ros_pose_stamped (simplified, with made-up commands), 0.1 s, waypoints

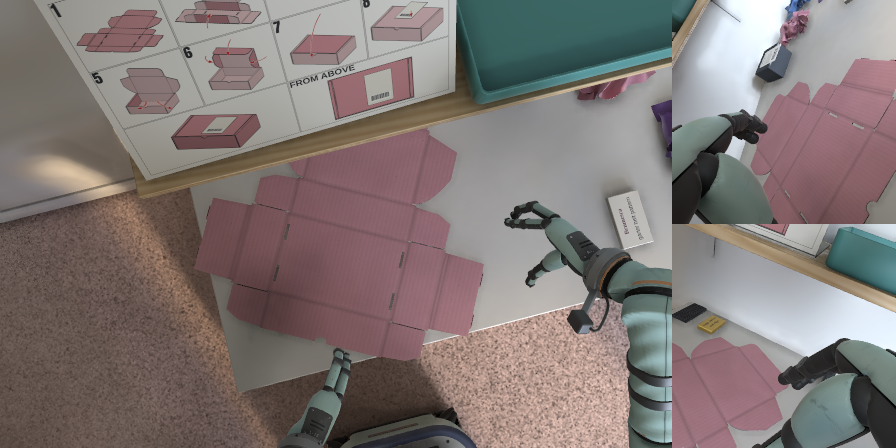R 631 -213 294, 0 46 -89, 100 0 1, 78, tips 13 -8 103, 17 79 107, 3 86 106. L 492 114 225, 12 7 -99, -76 65 -5, 81, tips 13 31 89, 18 -110 90, 3 -111 91. Base. Camera 647 51 1184, 9 -2 -100, -25 -97 0
right_pose: {position: {x: 0.6306, y: -0.2127, z: 0.2940}, orientation: {x: -0.686, y: -0.689, z: -0.168, w: 0.165}}
right_gripper: {position: 0.0783}
right_thumb: {thumb_x: 0.0126, thumb_y: -0.0080, thumb_z: 0.1029}
right_index: {index_x: 0.0174, index_y: 0.0794, index_z: 0.1070}
right_middle: {middle_x: 0.0034, middle_y: 0.0865, middle_z: 0.1056}
left_pose: {position: {x: 0.4916, y: 0.1139, z: 0.2247}, orientation: {x: -0.419, y: 0.905, z: 0.007, w: 0.071}}
left_gripper: {position: 0.0806}
left_thumb: {thumb_x: 0.0127, thumb_y: 0.0308, thumb_z: 0.0895}
left_index: {index_x: 0.0178, index_y: -0.1100, index_z: 0.0897}
left_middle: {middle_x: 0.0033, middle_y: -0.1106, middle_z: 0.0907}
base: {forward: 0.0000, left: 0.0000, turn_left: 0.000}

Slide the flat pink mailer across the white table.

right_pose: {position: {x: 0.6516, y: -0.2142, z: 0.3033}, orientation: {x: -0.680, y: -0.685, z: -0.190, w: 0.178}}
right_gripper: {position: 0.0806}
right_thumb: {thumb_x: 0.0125, thumb_y: -0.0102, thumb_z: 0.1028}
right_index: {index_x: 0.0176, index_y: 0.0891, index_z: 0.1039}
right_middle: {middle_x: 0.0033, middle_y: 0.0898, middle_z: 0.1059}
left_pose: {position: {x: 0.5155, y: 0.1111, z: 0.2290}, orientation: {x: -0.346, y: 0.934, z: 0.006, w: 0.086}}
left_thumb: {thumb_x: 0.0116, thumb_y: 0.0312, thumb_z: 0.0893}
left_index: {index_x: 0.0178, index_y: -0.1105, index_z: 0.0895}
left_middle: {middle_x: 0.0033, middle_y: -0.1106, middle_z: 0.0904}
base: {forward: 0.0001, left: 0.0004, turn_left: -0.001}
